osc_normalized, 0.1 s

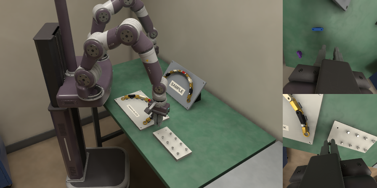R 390 -274 928, 0 -1 -100, 86 -51 1, 10. L 393 285 955, 0 0 -100, -80 -60 0, 26. Base. Camera 267 -1169 1753, 4 81 -59, 100 -4 1

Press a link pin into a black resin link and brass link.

[-0.013, 0.151, 0.025, 0.000, 0.000, 0.000, 1.00, 0.000, 0.000, 0.000, 0.000, 0.000, 0.000, 0.44, 0.000, 0.000, 0.000]
